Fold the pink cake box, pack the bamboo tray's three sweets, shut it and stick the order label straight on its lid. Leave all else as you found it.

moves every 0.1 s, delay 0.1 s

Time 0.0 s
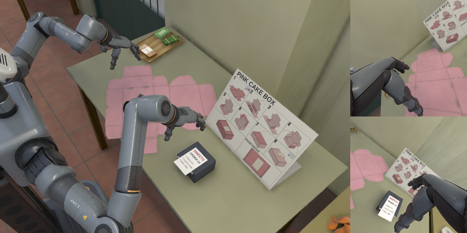C550 R504704401500600499583501556096t517487622i529606624m506607625r482607621e456706317 L447702489501600500418501443096t517513622i529394623m506393625r482393621e356685526

hold
R500497500 L500497500
R500490500e500491500 L500490500e500491500
R500482500e500482500 L500482500e500482500
R499478500e500478500 L499478500e500478500
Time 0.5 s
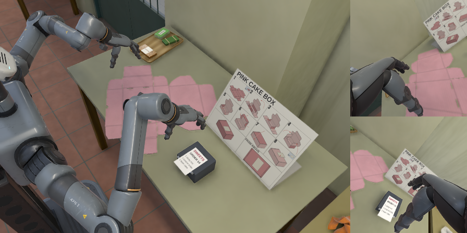C550 R504700401500600499583501556096t517487622i529606624m506607625r482607621e456704317 L447699489501600500417501444096t517513622i529394623m506393625r482393621e356684526

R499479500e500479500 L499479500e500479500
R500484500e499483499 L500484500e499482500
R500492500e499491499 L500492500e499490500
R500498500
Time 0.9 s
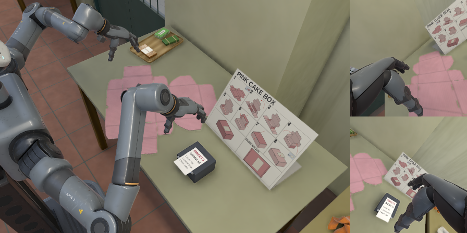C550 R504692400500600499583501556096t517487622i529606624m506607625r482607621e456695317 L447691489501600500418501443096t517513622i529394623m506393625r482393621e356675526

L500500500
hold
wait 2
B505500494
B515500482
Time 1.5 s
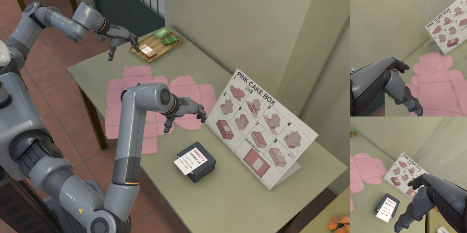C550 R504692401500600499583501556096t517487622i529606624m506607625r482607621e456695317 L447691489501600500418501443096t517513622i529394623m506393625r482393621e355674526

B528499467
R505503500 L505502501 B539498453
L506502500 B549497442
B556497435
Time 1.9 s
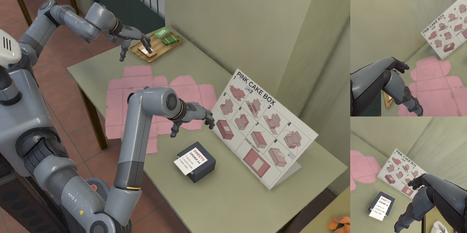C550 R510692395500600499587500550096t517487622i529606624m506607625r482607621e457695314 L459691487501600500414501449096t517513622i529394623m506393625r482393621e376674531

R501500499 L502500498 B560496431
R500500499 B562496429
B562496430
B558496435
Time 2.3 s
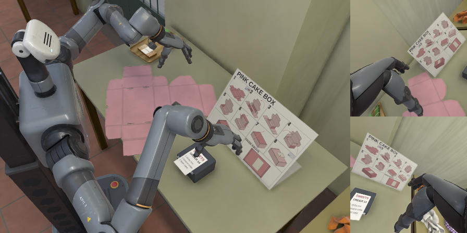C550 R531692371500600499596501528096t517487622i529606623m506607625r482607621e460695306 L503691473501600500404501471096t517513622i529394623m506393625r482393621e427674535

B552497440
B543498451
L496498500 B533498463
L496498502 B522499476
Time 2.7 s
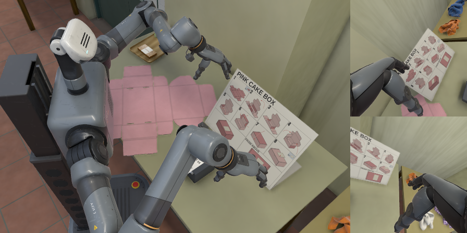C550 R544693349499600500599501510096t517487622i529606623m506607625r482607621e461695299 L535691454500600500401500489096t517513622i529394623m506393625r482393621e472674530

R497498502 B509499491
R498498503 L497499502
hold
hold
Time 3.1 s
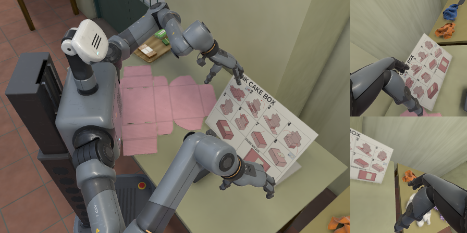C550 R547693344499600500600501506096t517487622i529606623m506607625r482607621e462695297 L542691449500600500400500493096t517513622i529394623m506393625r482393621e482674528

hold
hold
hold
hold
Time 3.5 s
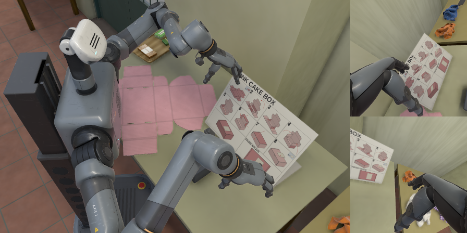C550 R546693344499600500600501506096t517487622i529606623m506607625r482607621e462695297 L541691450501600500400500493096t517513622i529394623m506393625r482393621e481674528

hold
hold
B500500500
B497500496
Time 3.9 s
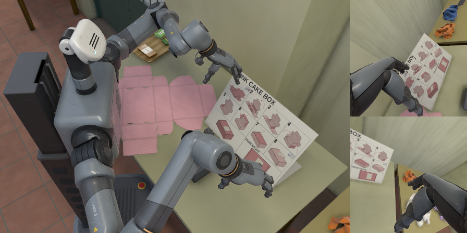C550 R546692344499600500600501506096t517487622i529606623m506607625r482607621e462695297 L541691450501600500400501493096t517513622i529394623m506393625r482393621e481674528

B491500488
B483500477
B475501465
R496498498 L497498498 B468502454
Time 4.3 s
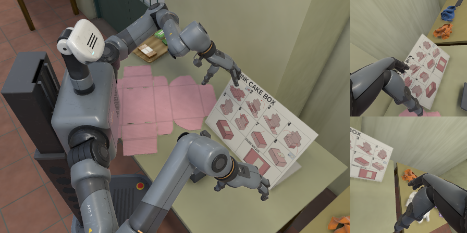C550 R541693341499600499600501504096t517487622i529606623m506607625r482607621e455695296 L539692447500600499400500495096t517513622i529394623m506393625r482393621e480674526

B463502446
R498500498 L498499498 B457503441
B452504435
B447504429
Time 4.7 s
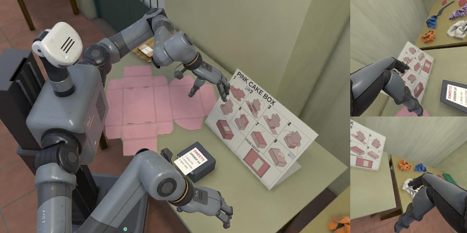C550 R512693323499600500599501489096t517487622i529606623m506607625r482607621e421695291 L525691428500600500400500510096t517513622i529394623m506393625r482393621e479674515

B443505426
B440505423
R498499501 B438506421
B437506421
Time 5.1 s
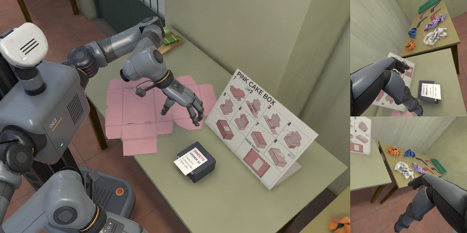C550 R470693306499600500595501470096t517487622i529606623m506607625r482607621e367695293 L503691407500600500404500529096t517513622i529394623m506393625r482393621e474674499

L500500501 B436506421
B437506423
B438506425
R501499502 B440505428
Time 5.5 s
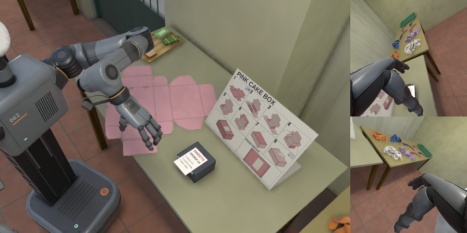C550 R404693297499600500583501445096t517487622i529606623m506607625r482607621e309695311 L464691384500600500416500554096t517513622i529394623m506393625r482393621e464674483

B444505433
B448504437
B452504442
B457503448
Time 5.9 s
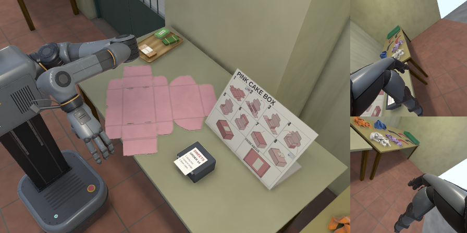C550 R352692304500600500569500428096t517487622i529606623m506607625r482607621e263695338 L430691376500600499430501572096t517513622i529394623m506393625r482393621e451674471

R502500500 L502500501 B463503455
B469502464
B475502474
R503500499 B483502483
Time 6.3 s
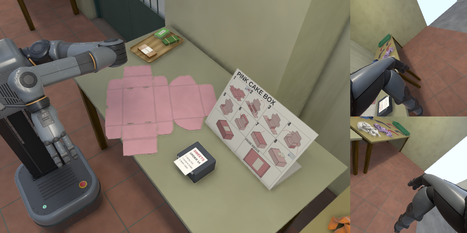C550 R318692315500600500557500418096t517487622i529606623m506607625r482607621e235695362 L406691374500600499442501581096t517513622i529394623m506393625r482393621e442674465

R504500499 L503501500 B490501492
hold
hold
R501501499
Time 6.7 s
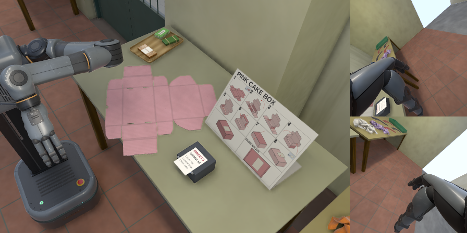C550 R311692320500600500554500416096t517487622i529606623m506607625r482607621e229695369 L400691375500600499445501583096t517513622i529394623m506393625r482393621e439674466

hold
hold
hold
hold
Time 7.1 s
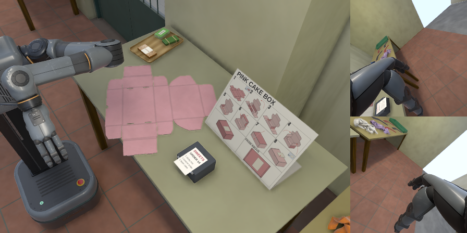C550 R312692319499600500555501416096t517487622i529606623m506607625r482607621e229695368 L401691375500600499445501583096t517513622i529394623m506393625r482393621e439674466

hold
hold
hold
B500500501
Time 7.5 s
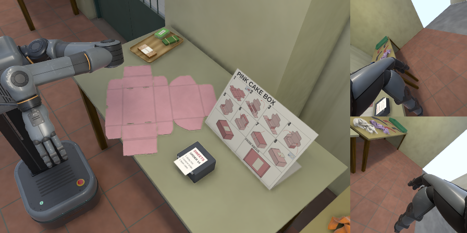C550 R311692319499600500554501416096t517487622i529606623m506607625r482607621e228695369 L401691375500600499445501583096t517513622i529394623m506393625r482393621e439674466

B500500506
B500500515
B500500525
R502500501 L502500501 B500500535
